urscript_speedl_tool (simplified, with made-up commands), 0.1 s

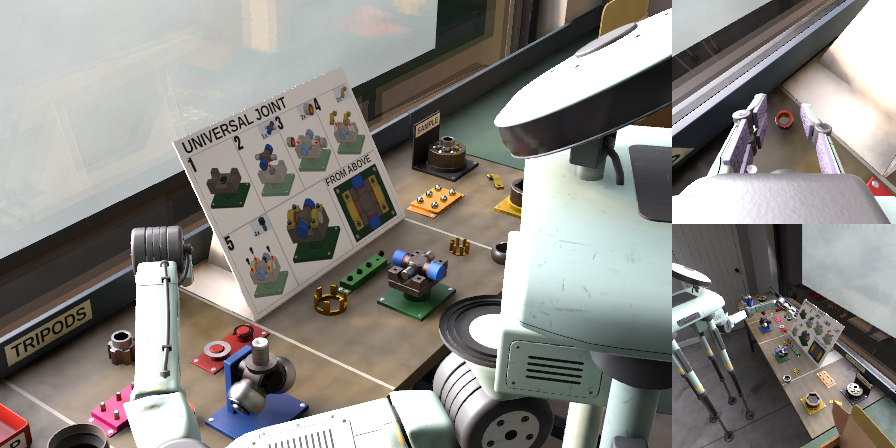R -276 825 1285, -12 67 73, 99 1 15, 43. Base. Camera 876, 0 49 87, 100 0 0

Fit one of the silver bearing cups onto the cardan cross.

speedl(in_tool([-0.040, 0.004, 0.037, 0.00, 0.00, 0.00]), a=5)
rq_move(164)
set_base([0.000, 0.000, 0.00])
